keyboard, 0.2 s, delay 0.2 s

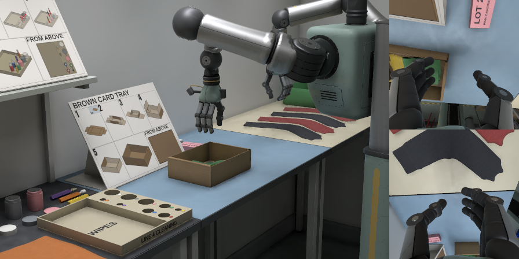R 325 481 2422, -1 100 0, 82 1 -57, 30, tips 0 -24 145, 23 23 147, 0 23 146, -23 23 147. L 57 518 2087, 2 100 1, 52 -2 85, 78, tips 0 49 145, 23 -47 147, 0 -47 147, -23 -47 147. Base. Camera 646, 0 25 97, 100 1 0

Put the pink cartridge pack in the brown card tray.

L> a10 f5 w27 x4 thumb 0 -1 0 middle 0 1 0 ring 0 1 0
